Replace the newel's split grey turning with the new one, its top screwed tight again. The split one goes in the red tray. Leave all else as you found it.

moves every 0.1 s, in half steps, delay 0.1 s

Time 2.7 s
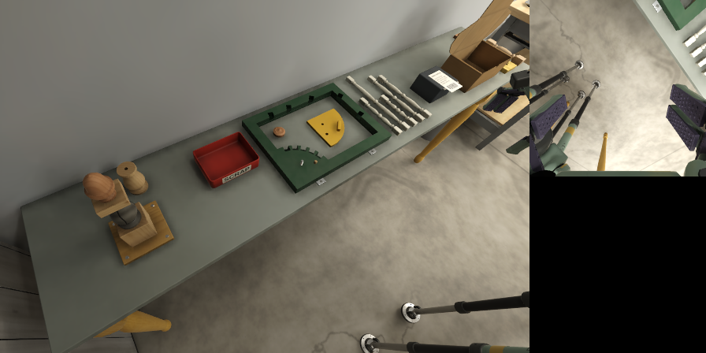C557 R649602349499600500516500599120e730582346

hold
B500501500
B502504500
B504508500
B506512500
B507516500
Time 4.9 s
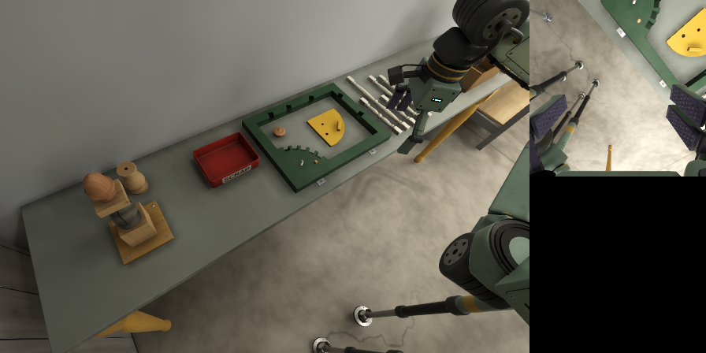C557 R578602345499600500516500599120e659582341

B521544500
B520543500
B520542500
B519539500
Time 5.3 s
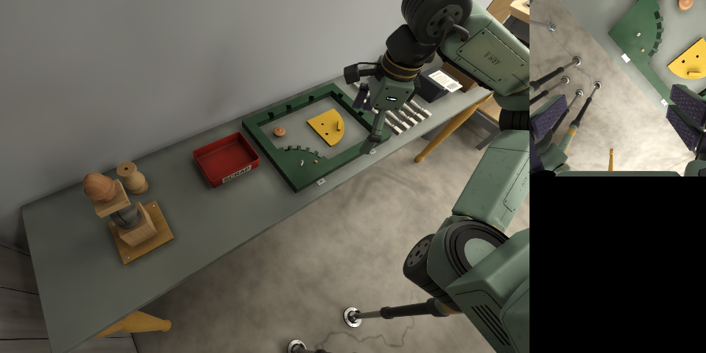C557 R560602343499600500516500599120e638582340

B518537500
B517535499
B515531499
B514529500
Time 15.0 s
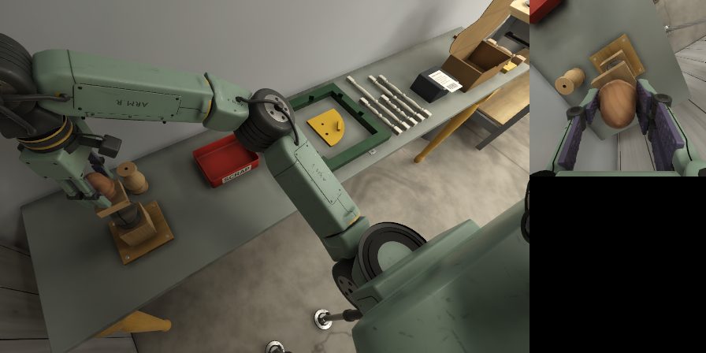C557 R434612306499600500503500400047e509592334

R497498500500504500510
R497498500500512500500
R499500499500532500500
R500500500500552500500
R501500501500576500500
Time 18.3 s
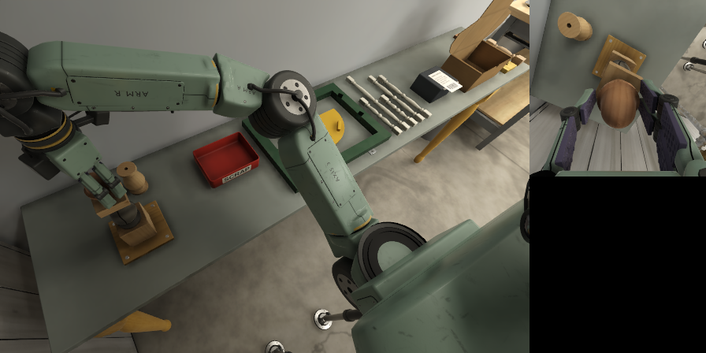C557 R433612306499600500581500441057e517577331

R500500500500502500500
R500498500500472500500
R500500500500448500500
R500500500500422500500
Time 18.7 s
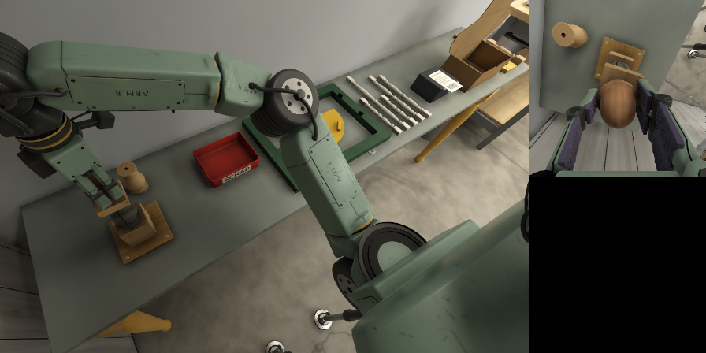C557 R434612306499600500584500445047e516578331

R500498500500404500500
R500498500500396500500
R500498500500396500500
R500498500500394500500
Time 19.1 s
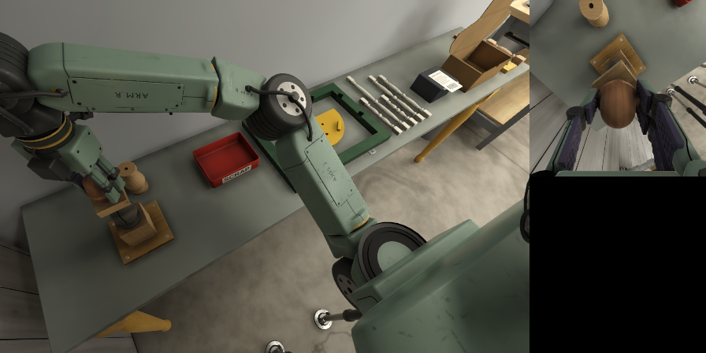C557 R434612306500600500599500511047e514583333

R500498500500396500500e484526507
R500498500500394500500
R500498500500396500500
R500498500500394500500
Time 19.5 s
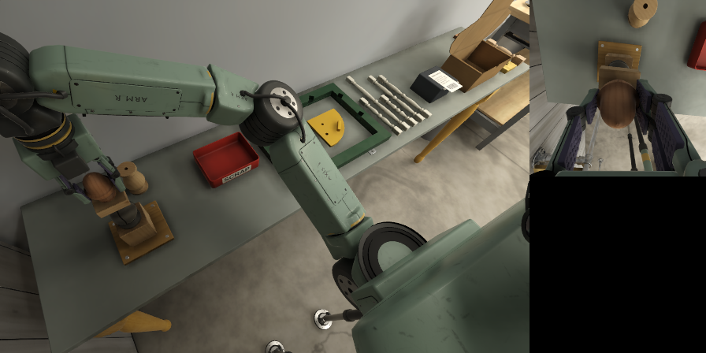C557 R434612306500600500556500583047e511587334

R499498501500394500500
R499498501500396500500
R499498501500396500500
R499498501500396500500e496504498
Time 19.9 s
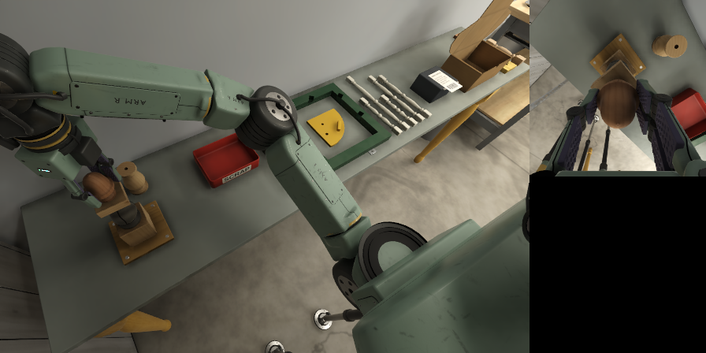C557 R434612306500600500492500600047e510590334

R499498501500394500500
R499498501500396500500e500498497
R499498501500394500500
R499498501500396500500e501496499
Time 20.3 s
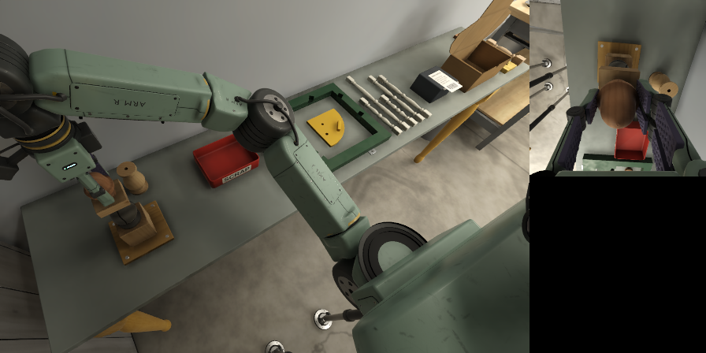C557 R434612306501600500425500566047e509591334

R499498501500394500500
R499498501500396500500e501496499
R499498501500396500500
R499498501500398500500e501496499
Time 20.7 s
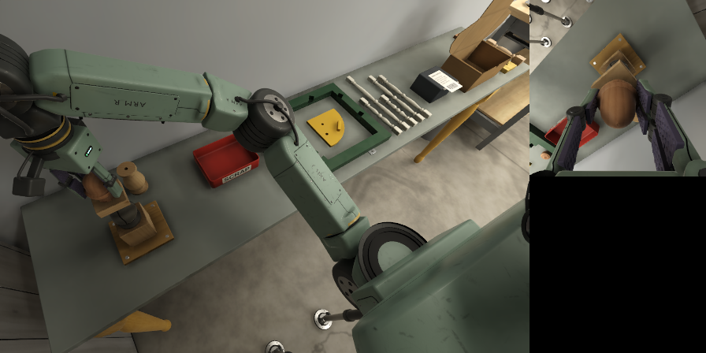C557 R434612306500600501401500485047e509591334

R499498501500394500500
R499498501500394500500e500498500
R497498500500394500500
R499498499500394500500e501496499
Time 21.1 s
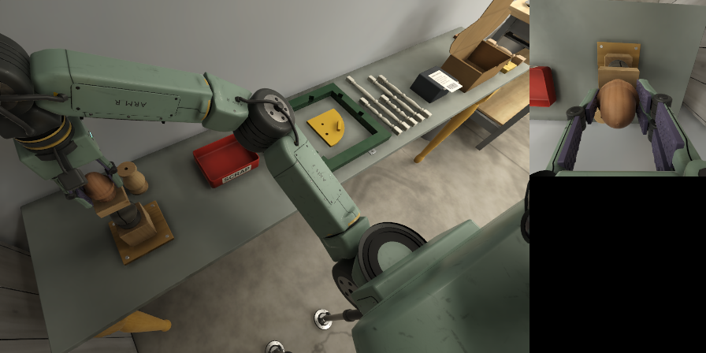C557 R434612306500600500432500426047e509591334

R500498500500400500500
R500498500500414500500e501496499
R500498500500438500500
R500498500500466500500
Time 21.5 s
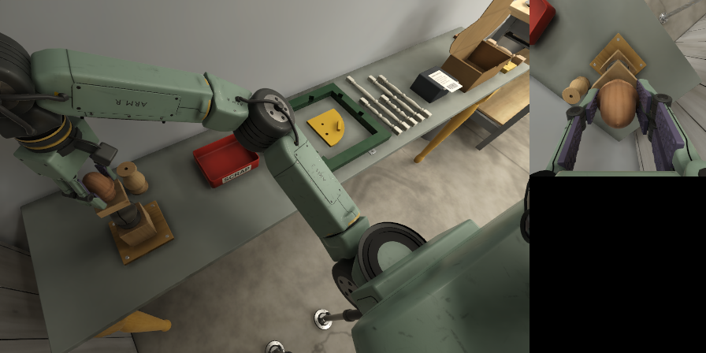C557 R434612306499600500492500400047e510591334

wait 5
R500496500
hold
hold
R500496500500504500510
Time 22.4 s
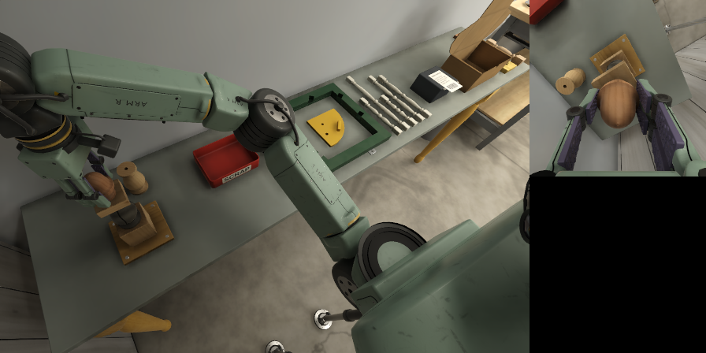C557 R434612306499600500502500400047e510591334

R500496500500510500500
R500498500500528500500
R500502500500552500500
R500502500500576500500
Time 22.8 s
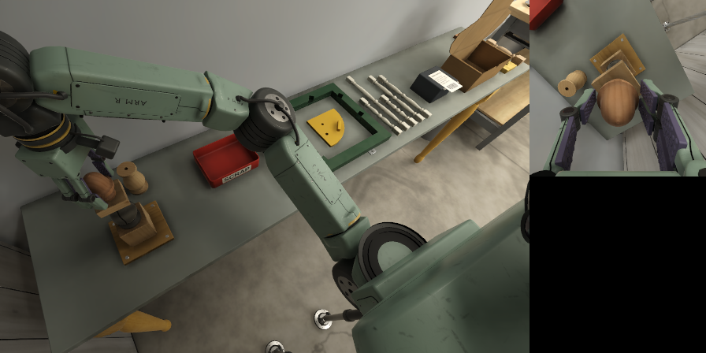C557 R433611306499600500487500401057e510590334

R500500500500594500500
R500498500500602500500
R500500500500604500500
R500500500500606500500
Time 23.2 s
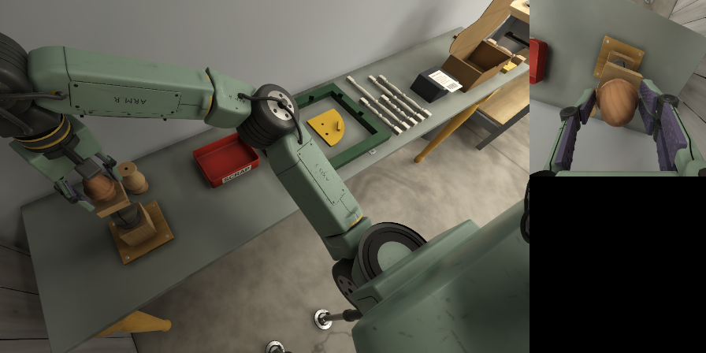C557 R433611306500600501420501439057e511587333

R500500500500604500500
R501500501500604500500
R500500500500604500500
R500500500499604501500
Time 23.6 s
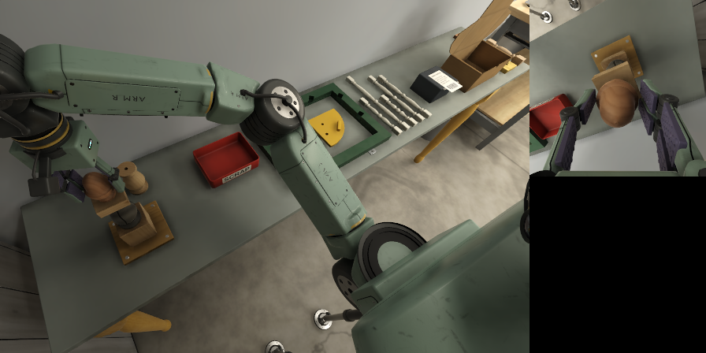C557 R434611306501600501401501512057e513583332

R500498500500604500500e514474492
R500500500500606500500e507484496
R500500500500606500500e503496500
R500502500500606500500e501500501
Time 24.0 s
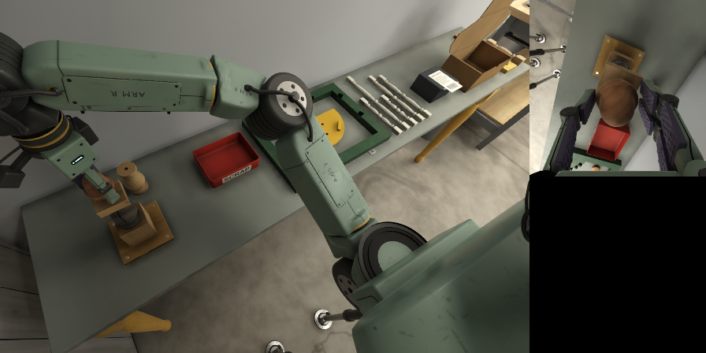C557 R434611306501600500429500571057e515580331

R500500500500606500500e499506501
R500498500500604500500
R500500500500602500500e501500501
R500498500501604501500e500502503
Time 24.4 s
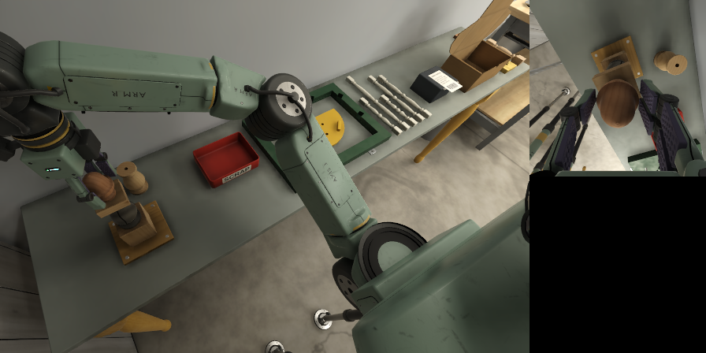C557 R434611306501600499508500600057e515580331

R500500500500606500500
R500500500500604500500e499504501
R500500500500602500500
R500502500500604500500e501500501
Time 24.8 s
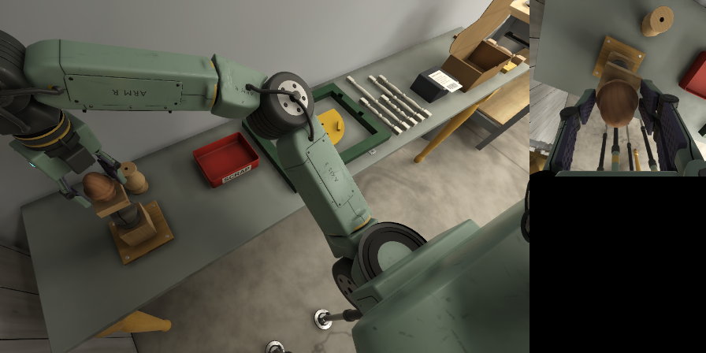C557 R434611306500600499569500573057e515580331

R500500500500604500500e501500501
R500500500500604500500e500500500
R500500500500604500500e499504501
R500500500500606500500
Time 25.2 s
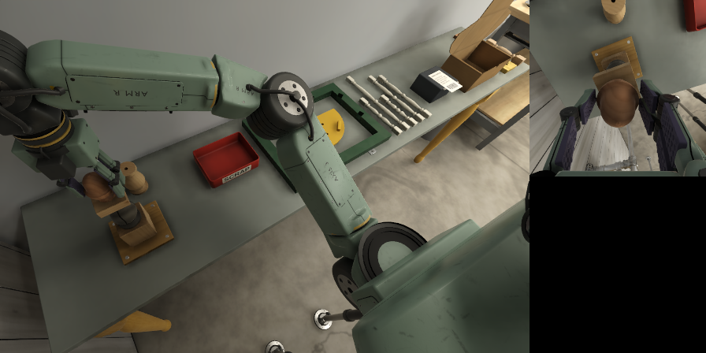C557 R434611306500600499600500504057e515580332

R500500500500602500500
R500498500500584500500
R500500500500560500484
R500500500500530500500
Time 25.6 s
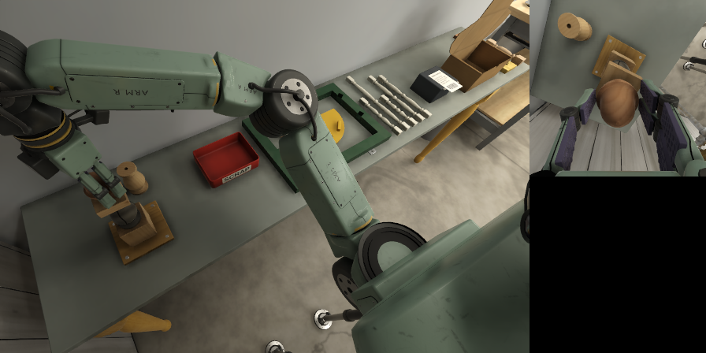C557 R434611306499600500581500441057e517577330

R500500500500502500500
R500500500500472500500
R500500500500448500500
R500500500500424500500
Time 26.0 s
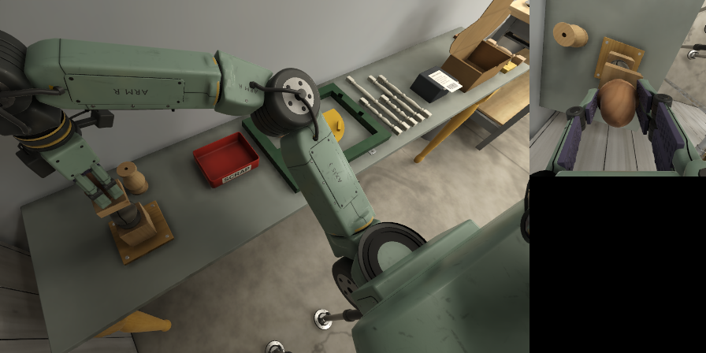C557 R434611306499600500584500446047e517577331

R500500500500404500500e485526511
R500500500500396500500
R500500500500396500500
R500500500500396500500
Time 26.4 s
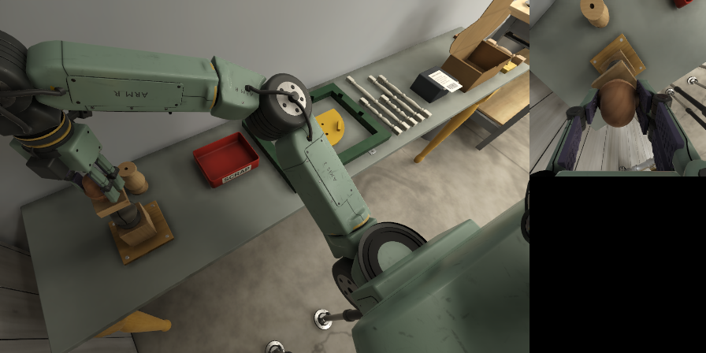C557 R434611306500600500599500512047e514583333

R500500500500396500500
R500500500500394500500
R500500500500394500500
R500500500500396500500
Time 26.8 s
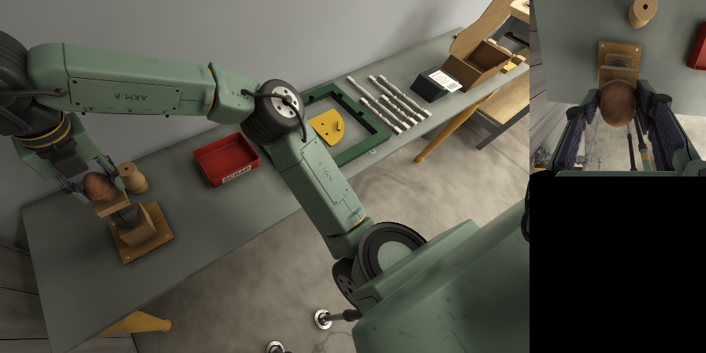C557 R434611306500600499564500577047e512586333

R500500500500394500500
R500500500500394500500
R500500500500396500500
R500500500500394500500
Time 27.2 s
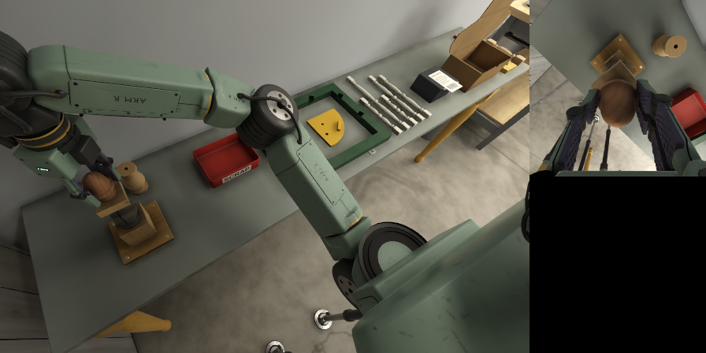C557 R434611306500600500491500600047e510590334

R500500500500396500500e500502500
R500500500500396500500
R500500500500396500500e503498500
R500500500500394500500
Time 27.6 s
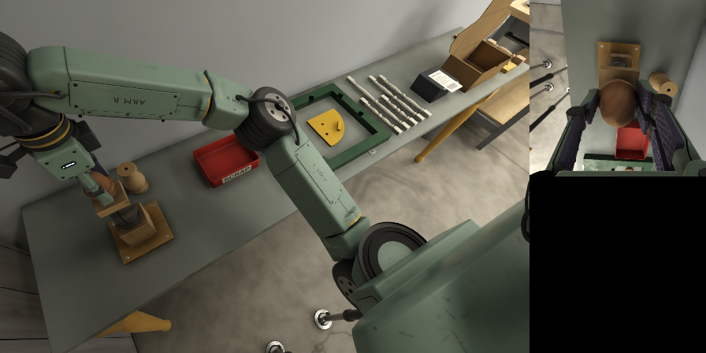C557 R434611306500600500425500566047e510590334

R500500500500394500500e500498500
R500500500500396500500
R500500500500396500500e500500500
R500500500500396500500e501496499
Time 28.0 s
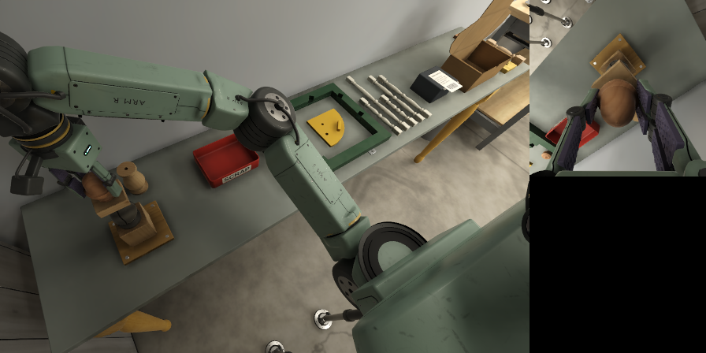C557 R434611306500600500400500494047e509590334

R500500500500396500500
R500500500500394500500e500500500
R500500500500396500500
R500500500500396500500e500498500
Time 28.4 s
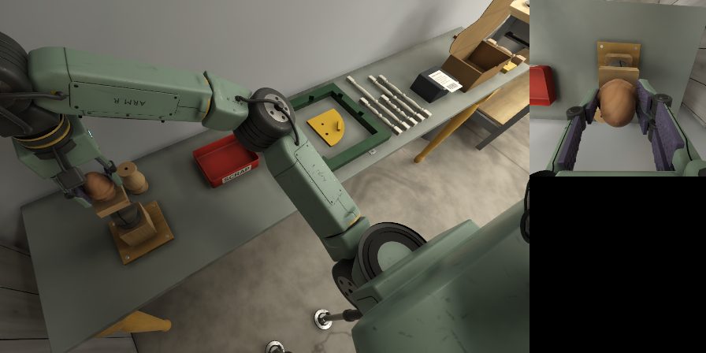C557 R434611306500600500432500426047e510590334

R500500500500398500500
R500500500500416500500e500498500
R500500500500440500500
R500500500500466500500
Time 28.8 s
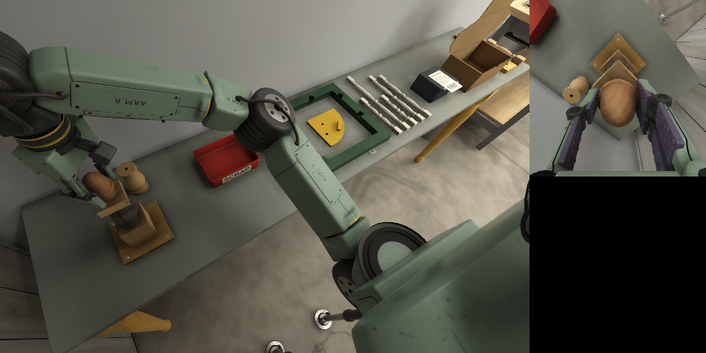C557 R434611306500600500492500400047e510590334

hold
hold
hold
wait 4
R500502500500504500510
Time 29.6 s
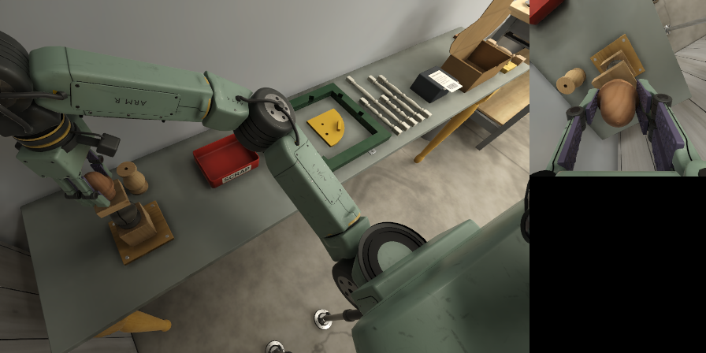C557 R434611306499600500502500400047e510591334

R500502500500510500500
R500502500500528500500
R500500500500552500500
R500498500500576500500
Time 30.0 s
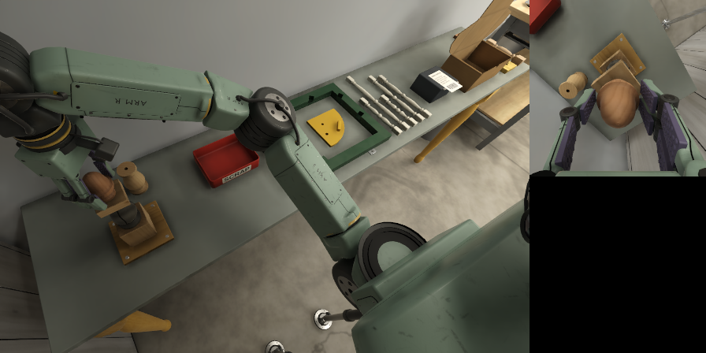C557 R434611306500600500474500403057e510590334

R500498500500594500500
R500500500500602500500
R500500500500604500500
R500500500500606500500
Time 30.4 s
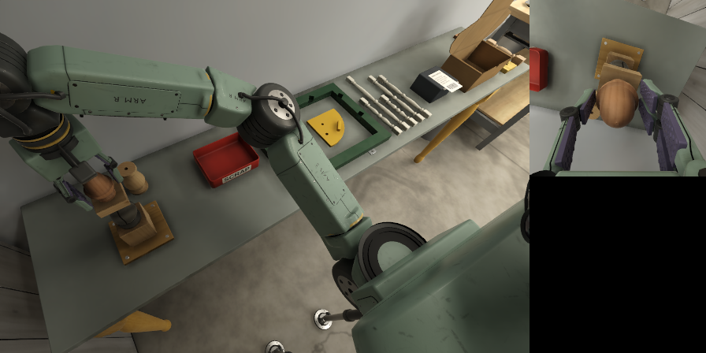C557 R434611306500600501421501438057e511586333

R500500500500606500500
R501500501500604500500
R500500500500604500500
R500500500500604500500
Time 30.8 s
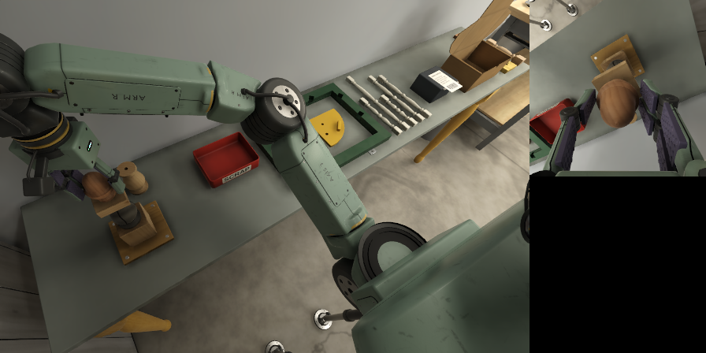C557 R434611306501600501401501511057e513583332

R500498500500604500500
R500498500500604503500e507490499
R500500500501606501500
R500502500500606500500e503496500
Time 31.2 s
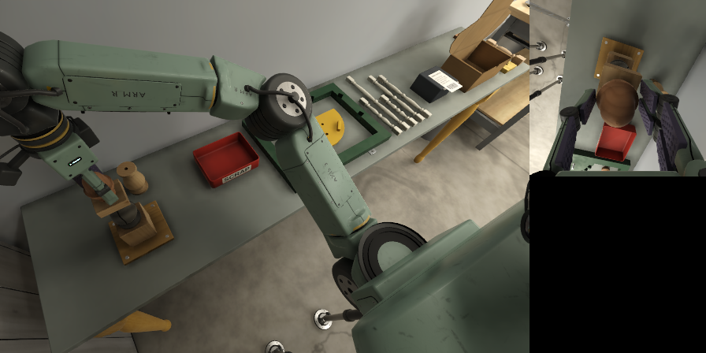C557 R434611306501600500444500583057e515580331

R500500500500606500500e497504503
R500500500500604500500
R500500500500604500500e500500500
R500498500500604500500e501502501
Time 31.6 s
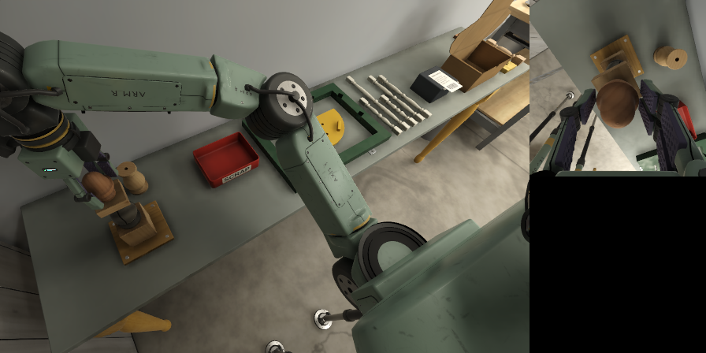C557 R434611306501600500508500600057e515579331

R500500500500604500500e501500501
R500502500500606500500e500504503
R500500500500604500500
R499500501500604500500e500504503
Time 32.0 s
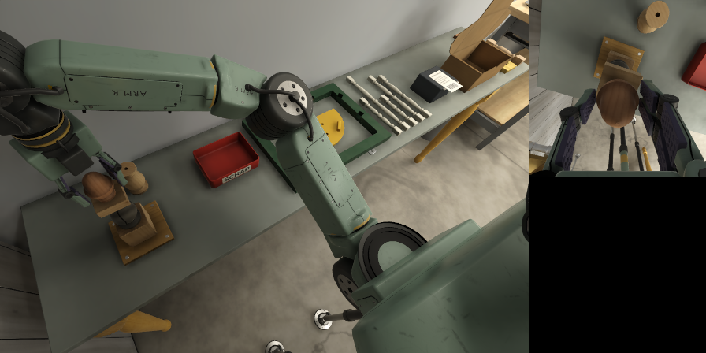C557 R434611306500600499576500565057e515579331

R500498500500604500500
R500502500500604500500e500504503
R500500500500604500500e499506501
R500500500500604500500
